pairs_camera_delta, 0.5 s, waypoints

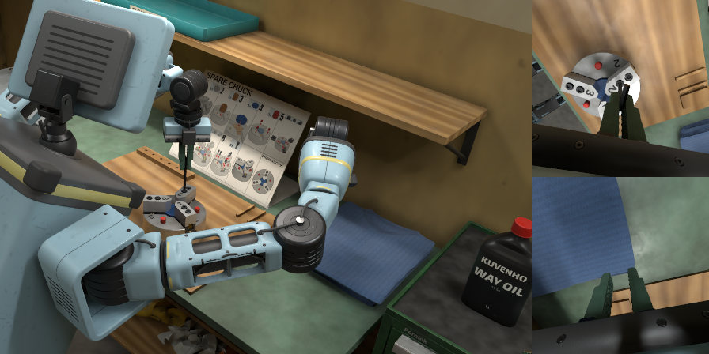R 120 84 1344, -11 86 50, -65 32 -69, 22. L -203 -32 1420, -11 86 50, 96 -3 27, 6. Base. Camera 893, 11 -86 -50

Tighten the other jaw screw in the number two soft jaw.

R: position x=+0 y=+0 z=-1 rotation rx=+0.4 ry=+0.0 rz=+0.2 | L: position x=+3 y=+1 z=+0 rotation rx=-5.0 ry=+37.0 rz=+21.5 grip=-6 | base forward=+0 left=+0 turn_left=+0.0
